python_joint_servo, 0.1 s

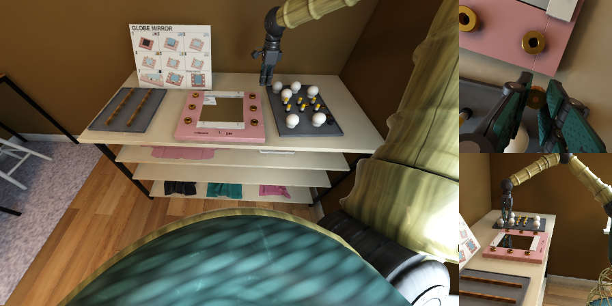R joints 142 37 17 90 -46 -62 -55, 788 -441 109, 1 0 -100, 94 -34 1, 20. Torso joints 461. Base. Head -19 52. Camera 121 -25 522, 58 -20 -79, -33 -95 0
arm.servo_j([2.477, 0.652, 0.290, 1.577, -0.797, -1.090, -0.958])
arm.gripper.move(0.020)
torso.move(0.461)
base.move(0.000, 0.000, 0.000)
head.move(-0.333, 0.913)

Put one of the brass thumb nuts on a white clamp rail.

arm.servo_j([2.437, 0.585, 0.334, 1.561, -0.764, -1.080, -0.940])
arm.gripper.move(0.000)
head.move(-0.332, 0.913)
